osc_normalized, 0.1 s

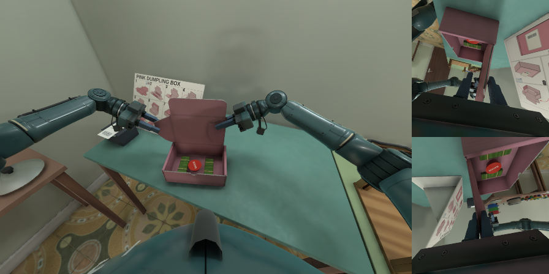R 535 -50 188, 7 86 -50, -100 7 -2, 6. L 535 184 184, -7 -87 -50, 100 -9 1, 34. Base. Head 0 42. Camera 113 0 509, 74 0 -67, 0 -100 0

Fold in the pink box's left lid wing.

[0.000, 0.000, 0.000, 0.000, 0.000, 0.000, 1.00, -0.068, -0.072, 0.001, 0.000, 0.000, 0.000, 0.38, 0.000, 0.000, 0.000, 0.000, 0.000]
